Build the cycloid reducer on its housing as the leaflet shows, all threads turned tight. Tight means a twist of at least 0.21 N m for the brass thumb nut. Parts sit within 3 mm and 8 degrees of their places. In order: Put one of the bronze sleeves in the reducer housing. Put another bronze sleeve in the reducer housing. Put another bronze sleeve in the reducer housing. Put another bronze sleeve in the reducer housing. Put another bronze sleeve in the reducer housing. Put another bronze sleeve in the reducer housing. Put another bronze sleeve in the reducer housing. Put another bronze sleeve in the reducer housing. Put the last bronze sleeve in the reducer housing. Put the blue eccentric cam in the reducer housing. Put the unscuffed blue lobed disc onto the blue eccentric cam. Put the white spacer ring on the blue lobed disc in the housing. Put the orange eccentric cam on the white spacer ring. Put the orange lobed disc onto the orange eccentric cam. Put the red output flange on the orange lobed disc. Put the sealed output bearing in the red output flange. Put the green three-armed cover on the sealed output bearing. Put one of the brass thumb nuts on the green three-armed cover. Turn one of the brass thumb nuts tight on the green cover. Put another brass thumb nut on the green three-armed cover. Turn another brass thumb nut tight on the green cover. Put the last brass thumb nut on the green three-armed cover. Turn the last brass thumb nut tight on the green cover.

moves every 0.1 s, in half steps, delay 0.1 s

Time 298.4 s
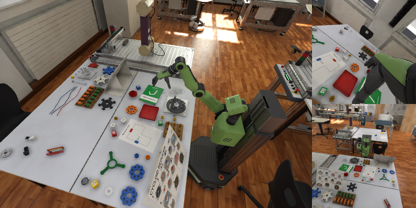C548 R516682457500600500402500517096t515488623i521606624m504606625r487607622e586690457

hold
Rm500498500
Ri498500500m500481499r500489501
Ri496500500m500456485r500458494
Ri495500500m502444462r502436467
Ri496500500m502457456r503447447
Rm502480467r502475456
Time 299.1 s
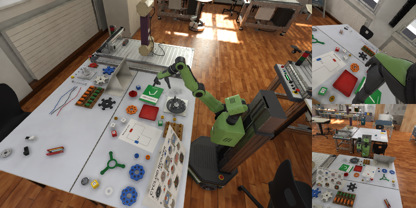C548 R516682457500600500402500517077t515488623i517605624m505554601r488552605e586690457

Rr501495477
Rm500498493r500499493
Rm500500495r500500495
R500496500r500501496
R500490500e500490500
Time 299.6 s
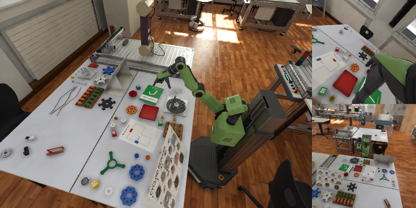C548 R516682457500600500402500517072t515488623i515605624m506543575r490539568e586690457

R501478498e496482499
R498468499e494470501
R500456500e506452499
R500446500e518436498
R500442500e524428497
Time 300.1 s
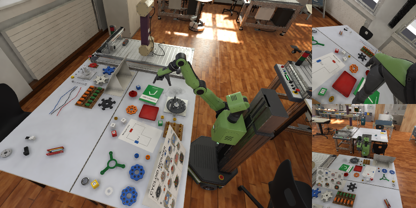C548 R516674457500600500402500517072t515488623i515605624m506543574r490540566e586683457

R500444500e516438498
R498448499e507446497
R497452501e500452500
R498452499e498456499
R498450499e503452499
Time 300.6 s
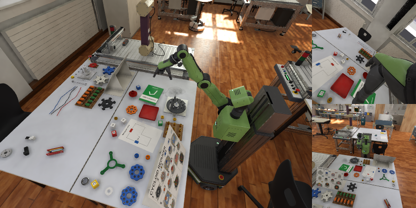C548 R516660457500600501402500518072t515488623i515605624m506543574r490540566e589667457

R498450499e503450499
R500450500e502452501
R500452500e497456501
R497450501e502452501
R497450501e503450499
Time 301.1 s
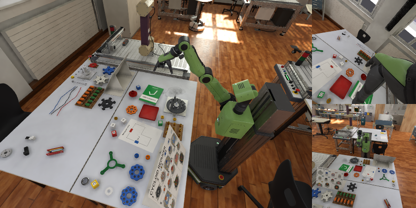C548 R516648457500600501402500518072t515488623i515605624m506543574r490540566e589655457

R500448500e503450499
R500452500e499454502
R498452499e500454500
R498452499e500454500
R500454500e494460501
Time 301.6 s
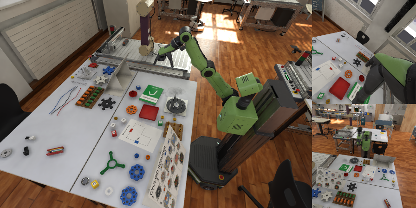C548 R516635457500600501402500518072t515488623i515605624m506543574r490540566e589642457

R500462500e478478504
R497474501e478488504
R497486501e489494502
hold
hold
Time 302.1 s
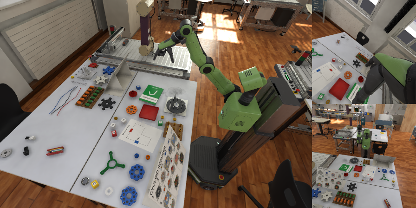C548 R516628457500600500402500517072t515488623i515605624m506543574r490540566e585636457

hold
hold
hold
R501494498e500494500
R501486498e500486500
R500474500e500474500
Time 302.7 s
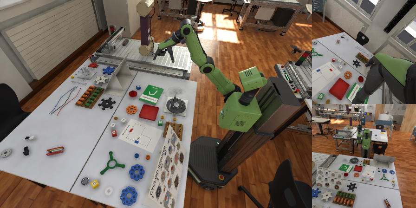C548 R516627457500600500402500517072t515488623i515605624m506543574r490540566e585636457

R500464500e500464500
R500454500e508448498
R500444500e522432496
R501442498e522430496
R501444498e514440497
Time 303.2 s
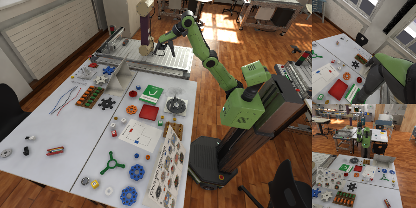C548 R516616457500600500402500518072t515488623i515605624m506543574r490540566e587625457

R498448499e506448499
R497450501e503452499
R497452501e500454500
R498452499e497456501
R498450499e503450499
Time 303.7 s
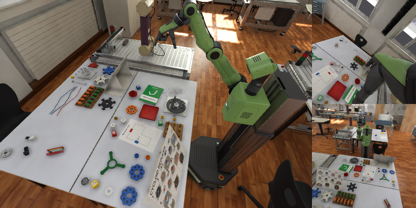C548 R516604457499600501402499518072t515488623i515605624m506543574r490540566e589611457

R498450499e503450499
R500450500e500454500
R500450500e500452500
R499450502e503450499
R500450500e503452499
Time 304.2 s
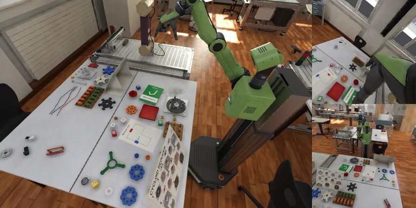C548 R516591457500600501402499518072t515488623i515605624m506543574r490540566e589598457

R500450500e500452500
R498452499e497456501
R498452499e497456501
R498456499e490464501
R498466499e475482505
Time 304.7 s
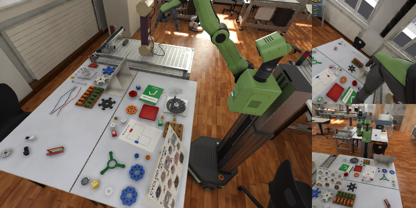C548 R516579457500600501402499518072t515488623i515605624m506543574r490540566e589586457

R497478501e481490504
R499490502e493494503
Re502496501
hold
hold
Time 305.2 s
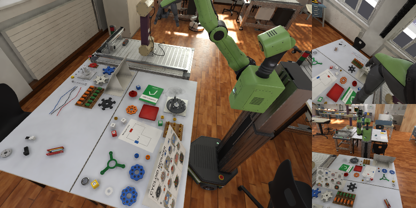C548 R516575457500600500402500517072t515488623i515605624m506543574r490540566e585583457

hold
hold
B505500504
B516500512
B531501522
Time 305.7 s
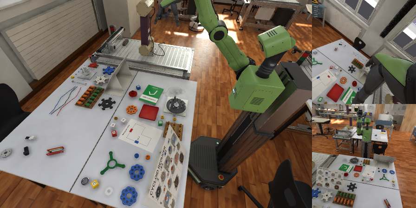C548 R516574456500600500401500517072t515488623i515605624m506543574r490540566e585583457

R487506498 B544501533
R483508496 B555502540
B561502544
B564503547
B561503545
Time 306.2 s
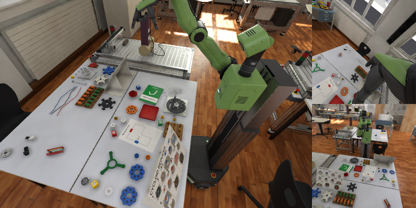C548 R485575440500600500400500504072t515488623i515605624m506543574r490540566e557583451

B556502541
B546501531
R506496502 B534501524
B519501515
R511494502 B504500506
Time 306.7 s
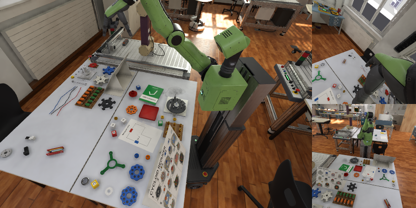C548 R458575421501600500400501492072t515488623i515605624m506543574r490540566e527583440

B492500504
B482500510
B473500517
B463500523
B455499528
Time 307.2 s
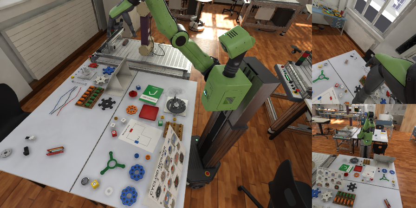C548 R466575417500600500401500488072t515488623i515605624m506543574r490540566e531583438

B448499533
R507496500 B442498537
R503498499 B436498539
B433497542
B429497543
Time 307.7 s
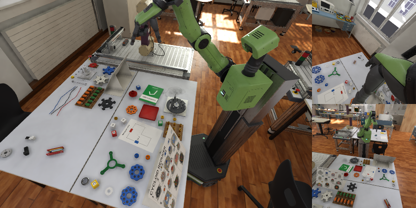C548 R496575403500600500403500476072t515488623i515605624m506543574r490540566e556583432

B427497544
B426497543
B426497544
B428497543
B432497540
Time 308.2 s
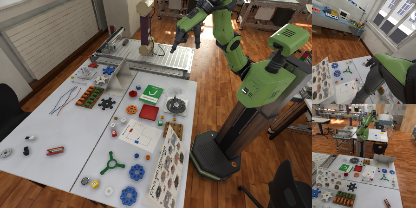C548 R536574391500600500408500461072t515488623i515605624m506543574r490540566e591582430

B436498538
B441498534
B447498531
B454499528
B463499522
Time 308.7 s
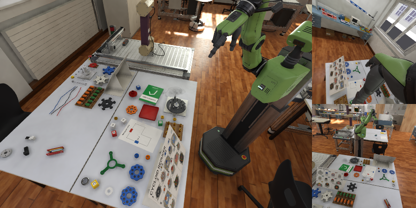C548 R571574387500600500414500449072t515488623i515605624m506543574r490540566e621582432

B472499517
R493504500 B481499511
B491500504
hold
hold
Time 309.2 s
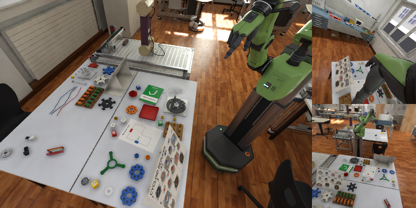C548 R583574387500600500416500446072t515488623i515605624m506543574r490540566e632583435

R497502498
hold
hold
hold
hold
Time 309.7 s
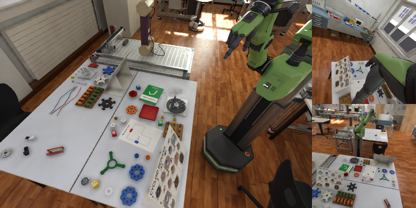C548 R582574387500600500416500446072t515488623i515605624m506543574r490540566e632583435

R486518493t500502500i500495501
R473538487498498499500t500510501i500485501
R457566478t500512501i500484501
R449586476497498498500t500515501i500486500
R446598476497498498500t500514500i500487500
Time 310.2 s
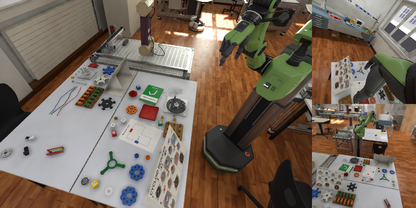C548 R576584384501600499417500445054t515498624i515590625m506543574r490540566e627590432

R450600481t500513500i500487500
R452600485497500498500t500514500i500487500
R454600489497502498500t500512500i500488500
R453602491497504498500t500510500i500490500
R454602493t500509500i500496500
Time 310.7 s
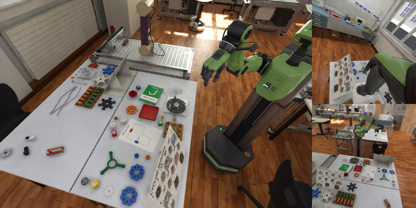C548 R563609379502600496417500445025t515518624i516572625m506543574r490540566e615616426

R456604497497504498500t500505500
R461602501497506498500t501508498i501489497m500500499r500500499
R461604505497508498500t500501500i499497500m500500501r501500500
R461604508497508498500t500508498i500493498m501500500r500500499
R463606512497510498500t502522493i503482493m500500498r500501498
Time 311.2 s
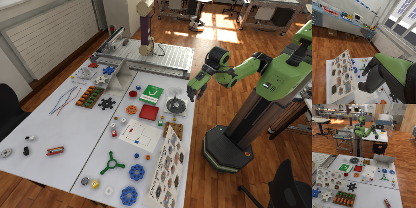C548 R552636379504600493414500449012t516526624i516563624m506543574r490540566e611638427

R466604516497510498500t500502500i500499500m500501500r499500500
R466606518497512498500t501510497i501490497m500500498r500500499
R468606519497512498500t498488504i497514505m500500502r500500502
R470604523497514498500r500500501
R472604527497514498500t499490503
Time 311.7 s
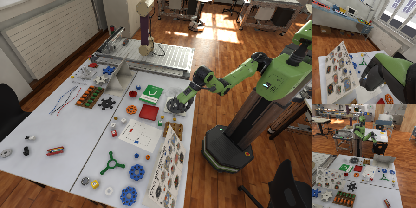C548 R544663383505599490409500458001t516535622i516558624m506543573r490540565e610659432

R473606530497514501500
R475604531497516501500i500501500
R476606532496516499500
R478604533496516499500
R478604536496516499500
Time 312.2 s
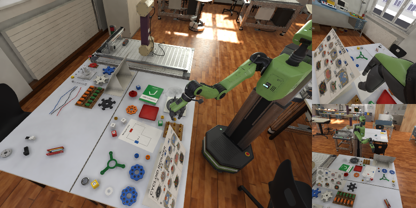C548 R537691391504599486404500471012t515527624i515566626m506543574r490540566e612676440

R480604537497516498500
R483604537497516498500
R483606537497514501500
R484606535497514501500
R487606534497514501500
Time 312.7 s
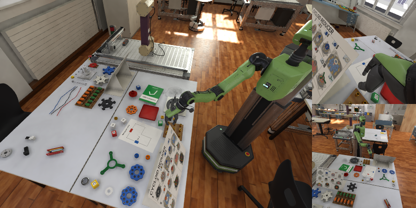C548 R532718399503598483401500484012t515527624i515566625m506543574r490540566e616688448

R489608531496512499500
R490604527497510501500
R492590519497506501500
R497570512497504501500
R498538506
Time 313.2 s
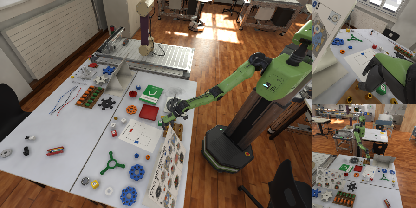C548 R530743406502598480400501493012t515527624i515566625m506543574r490540566e618693453

hold
R500500500
hold
R500504500
R501520503
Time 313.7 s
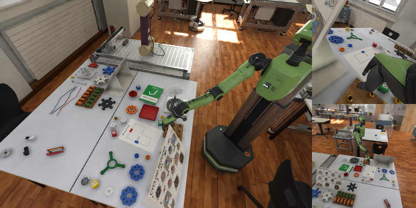C548 R530747406502598479400500493012t515527624i515566625m506543574r490540566e618694453

R501538503
R501544503499498502500
R500536500
R502522501
R500508500500500500500
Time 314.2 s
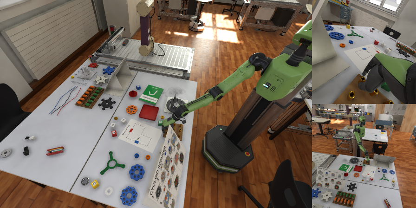C548 R530755406501598479400500492012t515527624i515566625m506543574r490540566e618693453

hold
hold
Rt500505500i500496500
Ri500495500
Rt500505500i500495500
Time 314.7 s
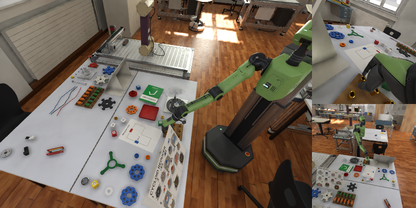C548 R530756406501598479400500492010t515529624i515564626m506543574r490540566e617692452

Rt500504500i501494500
Rt500504500i501494500
Rt500501499i500498499
Rt501505498i501494498m500500499r500500499
Rt501510497i502491496m500500497r500500497
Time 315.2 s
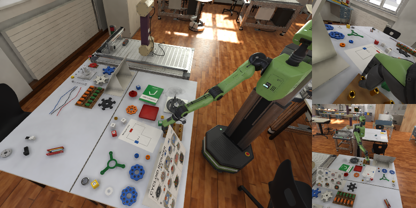C548 R530756407501598479400500492005t515532625i516560626m506543574r490540566e617692452

R500496500t501512496i502489496
R500482500m500500497r500500497
R502466504500502500500m500500497r500500497
R512454522500506500500t501511497m500500497
R525448545500510500500m500500497r500500497
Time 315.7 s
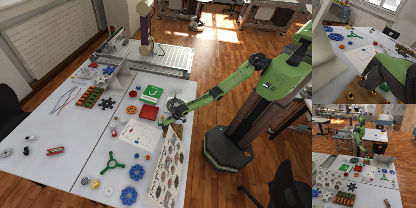C548 R530751407501598479400500493003t515533624i516559625m506544570r490540561e618694453

R538452566500516500500
R546462579500520500500m500500497r500501497
R552474588501522498500
R553480590501524498500
R552484592501526498500m500500497r500501498
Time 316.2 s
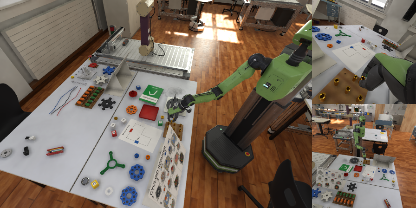C548 R540741426497598479400499509003t515533624i516559625m507544566r490541558e628707469

R552488592500528500500
R552492592500530500500
R552496592501532498500m500501498r500501499
R552498592501534498500
R550502591500534500500
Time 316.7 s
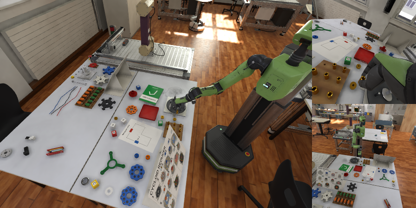C548 R553738450492598480406500535003t515533624i516559625m507544563r490543556e638713490

R550506591500536500500
R546510586501536498500
R538514569501528498500
R528518552501520498500
R514514529500512500500
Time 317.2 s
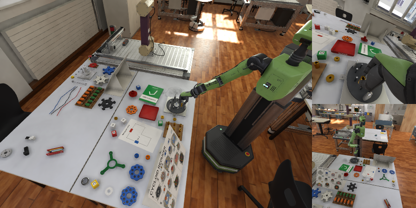C548 R565740470487598483419500559004t515533624i516559625m507545562r490543555e646711510

R505506511
hold
Rt502511497i501490497
R500500500501500498500
R502504501
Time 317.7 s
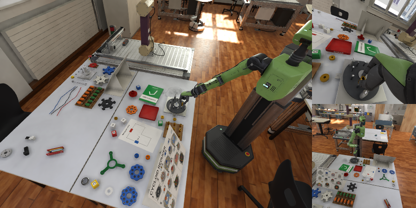C548 R566742473487598484422500562004t515533624i516559625m507545562r490543555e647710514

R501508503
R501518503500496500500
R500528500500492500500
R501534498500490500500
R500536500500490500500
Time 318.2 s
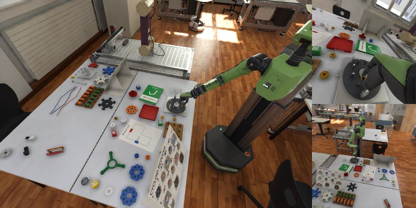C548 R566746473488598483420500559003t516534624i516559625m507545562r490543555e649710514

R500534500500490500500
R500532500500490500500
R500520500
hold
hold
